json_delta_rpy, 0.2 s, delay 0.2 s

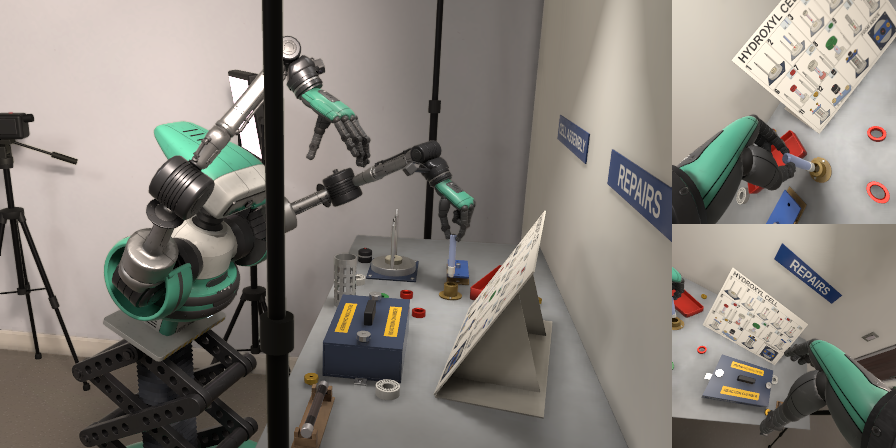R 514 -83 405, 0 0 -100, 100 0 0, 96, tips 15 -12 123, 21 106 124, 4 106 125, -13 107 122, -28 104 102. L 669 286 163, -1 1 -100, -97 25 1, 5, tips 15 -32 124, 16 -59 125, 6 -45 63, -10 -43 56, -22 -42 50. Base. Camera 1043 -1229 629, -40 87 -28, 91 42 1

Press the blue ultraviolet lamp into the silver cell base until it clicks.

{"left": {"position": {"x": -33.1, "y": 19.6, "z": 1.9}, "rotation": {"roll": 0.0, "pitch": -0.1, "yaw": -7.1}, "grip": 0.00}}
